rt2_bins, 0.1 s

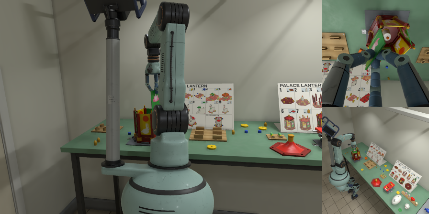R 302 147 1080, 0 -1 -100, 46 89 -1, 0, tips 0 -10 146, 5 4 146, -6 4 146. Base. Camera -925 -195 1274, 95 24 -21, 24 -97 -4

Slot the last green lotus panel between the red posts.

0 129 127 124 128 131 128 250 128 128 128 128 128 128 128 128 128 128 128 128
